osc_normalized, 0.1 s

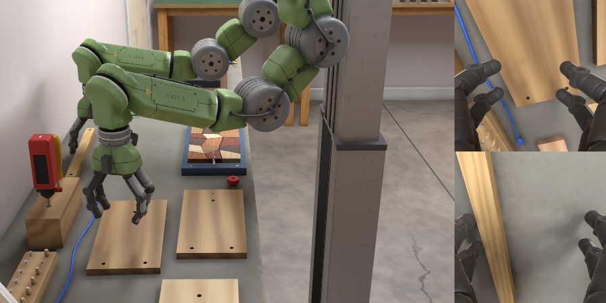R 532 -155 28, 0 0 -100, -100 -3 0, 122, tips 18 -69 147, 18 69 146, -18 68 147, -18 -68 147. L 396 318 90, 0 0 -100, -96 29 0, 65, tips 19 40 146, 18 -41 147, -18 -41 147, -18 41 147. Base. Camera 189 1386 679, -1 -92 -40, -100 1 0

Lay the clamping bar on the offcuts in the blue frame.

[0.000, 0.000, -0.002, 0.000, 0.000, 0.000, -0.92, 0.000, 0.000, 0.000, 0.000, 0.000, 0.000, 0.000, 0.000, 0.000, 0.000, 0.000, 0.000, 0.000, 0.000, 0.000, 0.000, 0.000, 0.000, -0.02, 0.000, 0.000, 0.000, 0.000, 0.000, 0.000, 0.000, 0.000, 0.000, 0.000, 0.000, 0.000, 0.000, 0.000, 0.000]
